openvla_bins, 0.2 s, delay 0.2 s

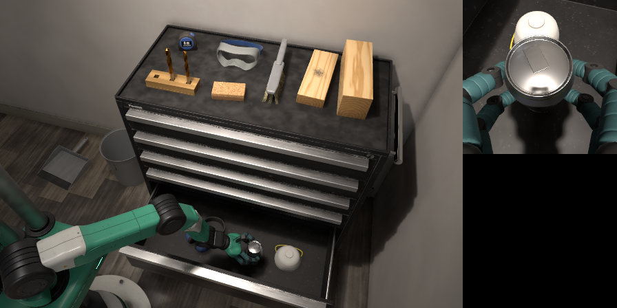R 91 410 1491, 76 37 53, 5 78 -62, 57, tips 19 -37 146, 18 36 146, -18 35 146, -18 -35 146. Camera 1552, -1 -62 -78

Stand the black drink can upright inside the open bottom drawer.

128 128 128 128 128 128 85 128 128 128 128 128 128 128 128 128 128 128 128
